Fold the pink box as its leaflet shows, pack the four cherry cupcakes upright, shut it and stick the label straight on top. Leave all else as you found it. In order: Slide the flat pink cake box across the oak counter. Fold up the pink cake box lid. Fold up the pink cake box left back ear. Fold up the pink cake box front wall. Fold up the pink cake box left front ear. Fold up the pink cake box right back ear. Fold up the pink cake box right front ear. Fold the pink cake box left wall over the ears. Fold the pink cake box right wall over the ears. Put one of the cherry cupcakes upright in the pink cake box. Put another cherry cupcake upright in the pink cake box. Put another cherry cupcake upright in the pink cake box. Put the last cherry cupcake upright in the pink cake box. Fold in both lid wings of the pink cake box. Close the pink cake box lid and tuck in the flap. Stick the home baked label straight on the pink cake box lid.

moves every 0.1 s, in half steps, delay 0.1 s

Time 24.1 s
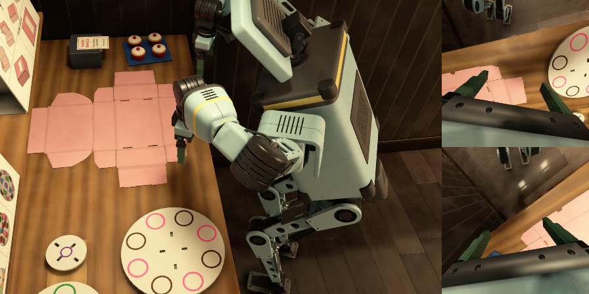C548 R506767584501600500473500404110e542725652 L495764485501600500473500404110e535700420

hold
E508490
E526465
E551432
E572405
E581393
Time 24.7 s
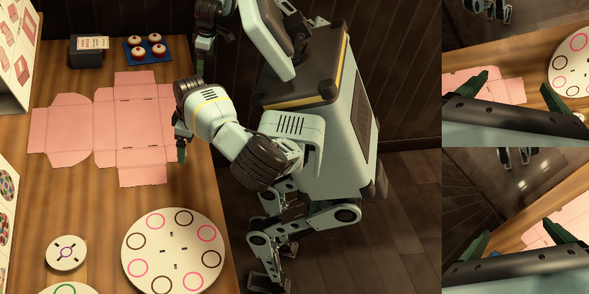C548 R506767584501600500473500404110e542725652 L495764485501600500473500404110e535700420

E574402
E553430
hold
hold
hold
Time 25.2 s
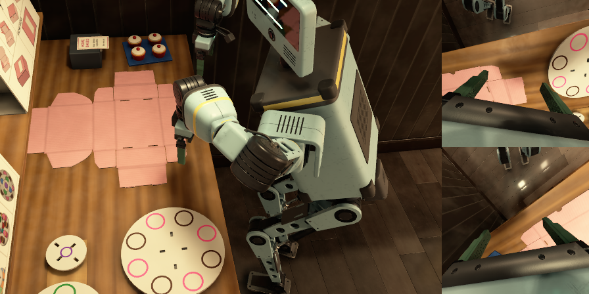C548 R506767584501600500473500404110e542725652 L495764485501600500473500404110e535700420

hold
hold
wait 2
B497501505
B488503519
B476505537
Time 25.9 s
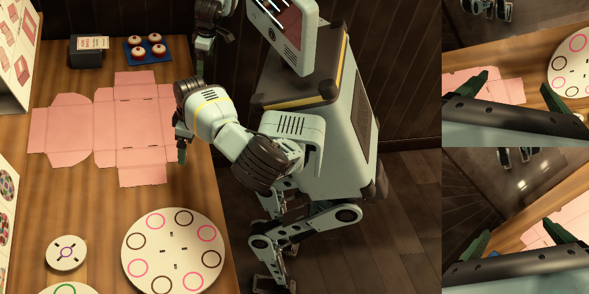C548 R506767581501600500475500403110e541725649 L497765483501600499476500403110e539700418

B466507552
B460508560
B459508562
B462507558
B470506547
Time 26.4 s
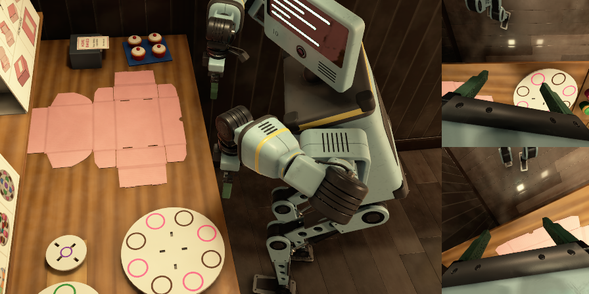C548 R518767551501600500496500400110e536725626 L530764453501600500497500400110e584700399

B480504531
B492502513
hold
hold
hold
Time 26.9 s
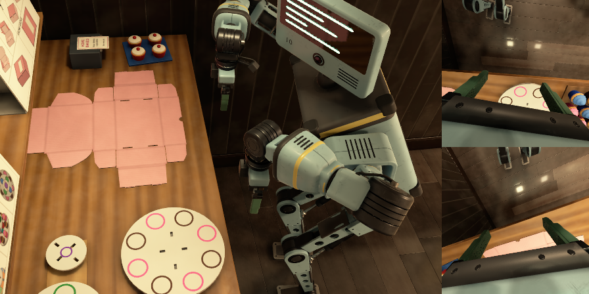C548 R521767544501600500502500400110e536725620 L539765447501600500502500400110e596700396

hold
hold
hold
hold
E492506
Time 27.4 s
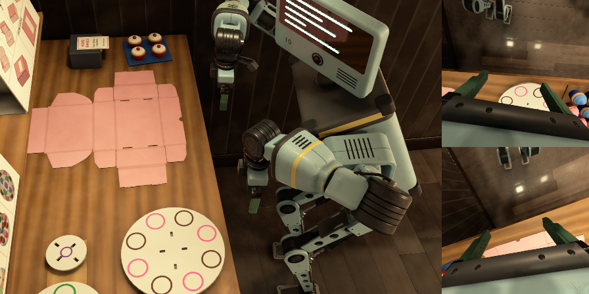C548 R521767544501600500502500400110e536725620 L539764447501600500502500400110e596700396

E469526
E436555
E403584
E380604
E371611
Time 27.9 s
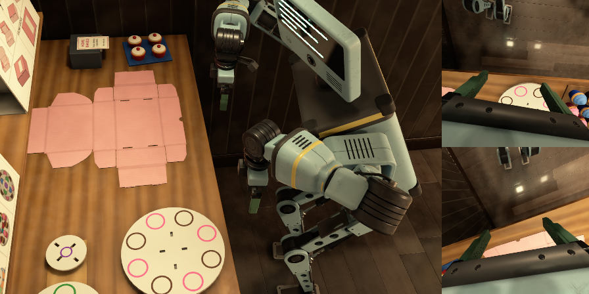C548 R521767544501600500502500400110e536725620 L539764447501600500502500400110e596700396

E380604
E404583
E439552
hold
hold
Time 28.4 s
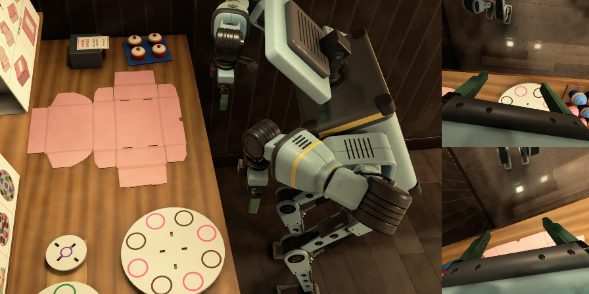C548 R521767544501600500502500400110e536725620 L539764447501600500502500400110e596700396

hold
hold
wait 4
L500498500502496500500
L500498502506492499500
L502496504510486499500e512504495
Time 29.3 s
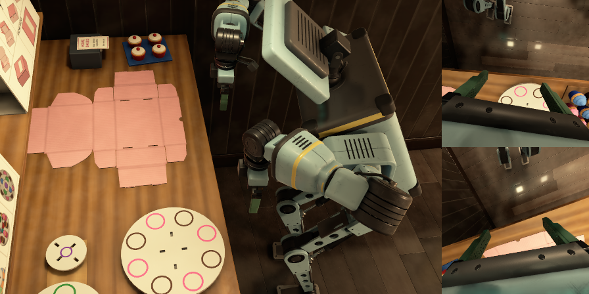C548 R521767544501600500502500400110e536725620 L539764447501600502505502400110e596701395

L502494504514482499500e518504494
L503492506518478498500e521506492
L501490506522474498500e523510488
L499486508526470497500e525514485
L497484510530466495500e527516485
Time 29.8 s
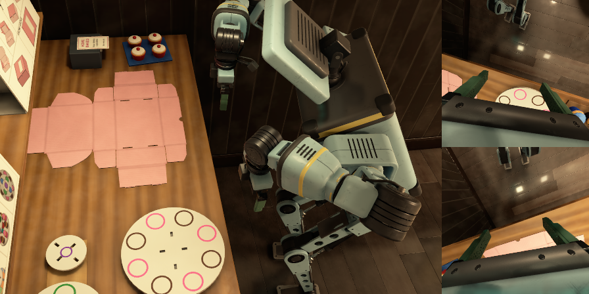C548 R521767544501600500502500400110e536725620 L540762449500598520527519406110e602703392

L495480511534462495500e529518485
L493474511538458494500e532522483
L491468511541456492500e532526481
L487462509545456489500e530530481
L481456506549454487500e530534481
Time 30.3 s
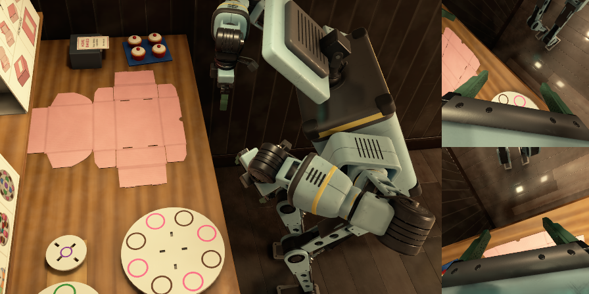C548 R521767544501600500502500400110e536725620 L537754452492585553562545436110e610709388

L476450504553452485500e530538481
L474444501558452482500e528540481
L469438493562452480500e526546479
L466436485566454475500e520548480
L462434478569458471500
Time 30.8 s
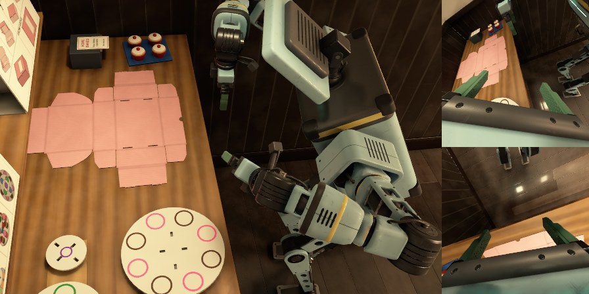C548 R521767544501600500502500400110e536725620 L529738451473549583587549499110e618720382

L459432470573462468500
L456432460575464466500e506556483
L453436450579468464500e502560484
L450442443581474462500e495554486
L448448439580480458500e489548489
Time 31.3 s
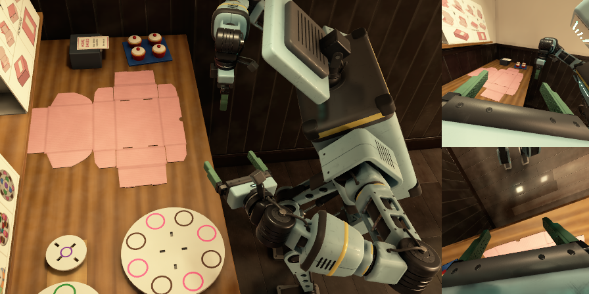C548 R521767544501600500502500400110e536725620 L517721439452498588588499548110e619735378

L443458437582484456500e483550490
L439468436582490454500e477548490
L435480436582494454500e471542493
L434492440580498452500e467538493
L430502447578502452500e464532498
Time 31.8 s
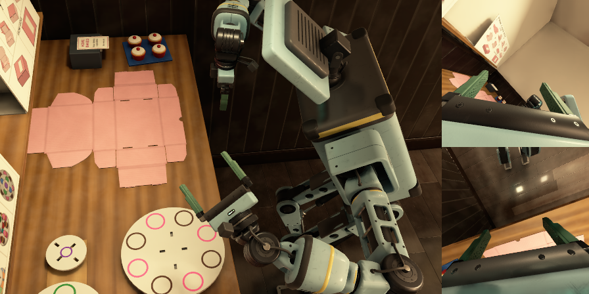C548 R521767544501600500502500400110e536725620 L500714422435463566567431527110e612747376

L429506455576506452500
L426520461571508451500
L427524471570510453500
Re502500500 L430528481566512453500e458506504
Re500502500 L431532489562512454500e458496504
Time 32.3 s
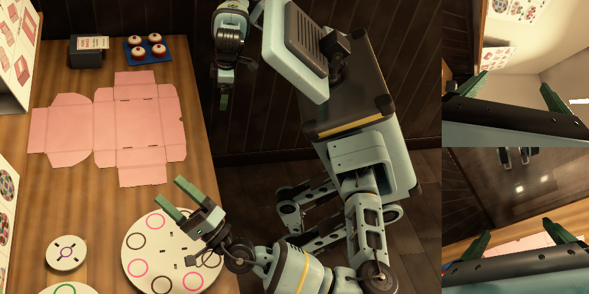C548 R521767544501600500502500400110e536725620 L481719413421458545529410468110e600752376

L429534495563512449500e456494504
L426544503565514447500e452492507
Re502496500 L439536508556512454500e461484508
L451536509548508457500e466484505
Re500502500 L457532512542508460500e471482509
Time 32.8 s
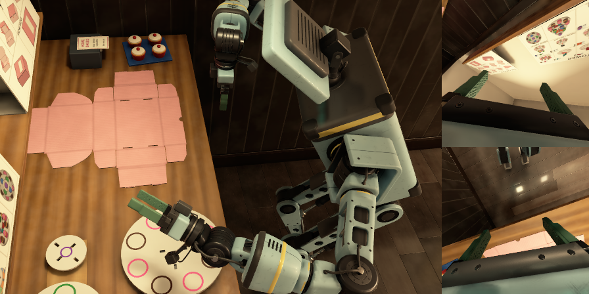C548 R521767544501600500502500400110e536725620 L465728414410474535489436424110e589749378

L461530514538506462500e473478509
L465528512537504464500
L471526511533504467500
L477524508531502471500
L481516508527502473500
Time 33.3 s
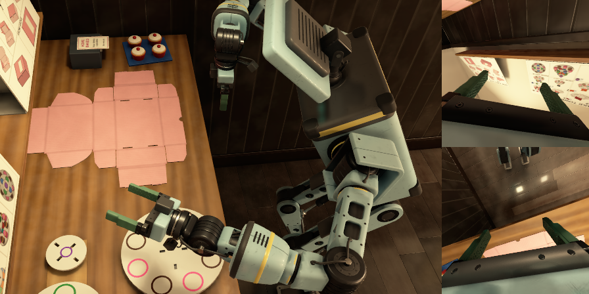C548 R521767544501600500502500400110e536724620 L456735418406492533470472409110e583746381

L484516506524500475500
L488512505520500478500
L490510503518498480500
L492506503515498484500
L494506503511498489500
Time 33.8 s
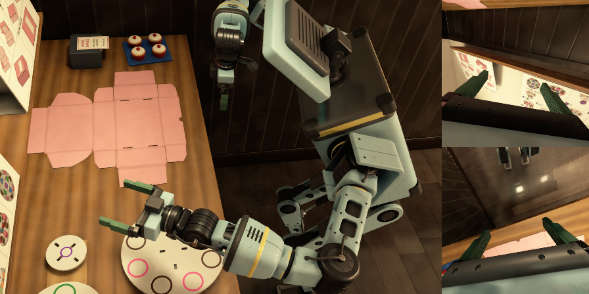C548 R521767544501600500502500400110e536724620 L453739419405505532467496406110e579744382

L496506500509500491500
L498504500507500493500
L500502500504500496500
L500500500502500498500
hold
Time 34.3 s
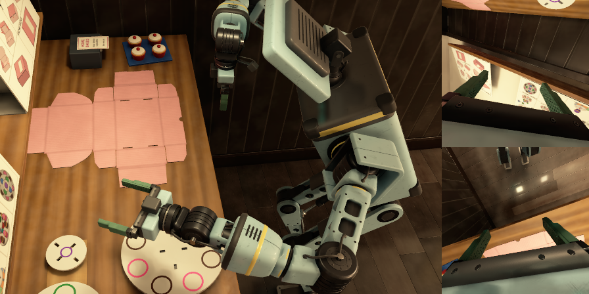C548 R521767544501600500502500400110e536724620 L452739419406508532468503405110e579744382

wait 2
R502500500
R506500495496504496500
R511502489491508493500
R515502484487512489500e503504510
R522500480482518484500e505504514
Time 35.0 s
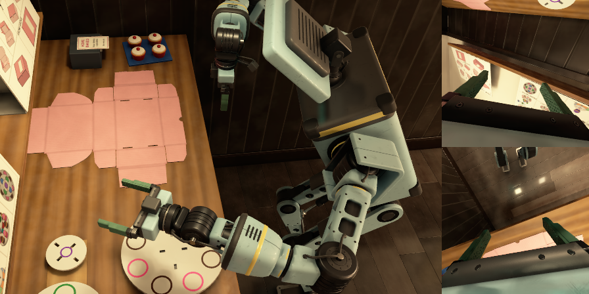C548 R523767542504600496498496400110e536725621 L452739419406508532468503405110e579744382

R530496475478522478500e506510518
R533494469473528473500e506514519
R536486462471534467500e506516521
R538476458468538461500e509516525
R538466454467544455500e511516527
